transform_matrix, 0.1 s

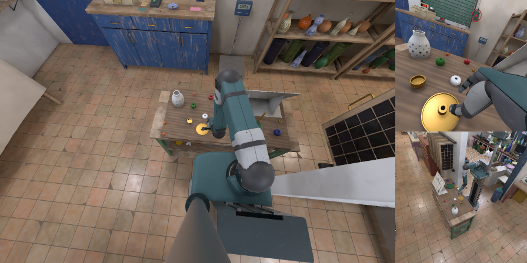R 456 149 94, 10 40 -91, 98 -20 2, 21, tips 15 22 124, 15 72 125, 7 43 74. Base. Head 5 67. Camera -1 178 1014, 40 4 -92, 9 -100 0
matrix: 0.173 0.980 0.102 0.456 0.896 -0.199 0.397 0.149 0.409 0.023 -0.912 0.094; gripper: 0.021; thumb: 0.015 0.022 0.124; index: 0.015 0.072 0.125; middle: 0.007 0.043 0.074
base: 0.000 0.000 0.000
head: 0.090 1.162

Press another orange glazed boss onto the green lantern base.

matrix: 0.087 0.994 0.061 0.458 0.901 -0.105 0.420 0.204 0.424 0.019 -0.905 0.091; index: 0.015 0.072 0.126
